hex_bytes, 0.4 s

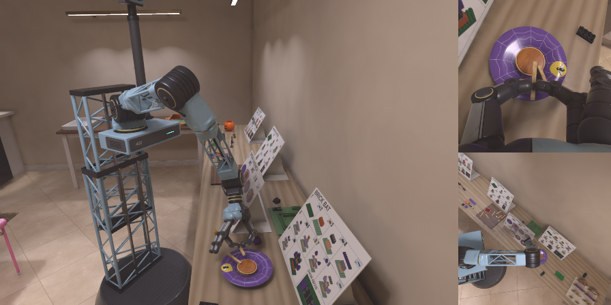R 30 730 887, 8 80 -60, -94 -13 -30, 2, tips 0 -15 158, 30 110 168, 0 10 160, -30 109 169. Base. Camera 792, -1 34 94, 100 2 0

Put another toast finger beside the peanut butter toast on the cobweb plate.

75D7E98DE81F8077D3FFF800800800800800800800800800800800800800800800
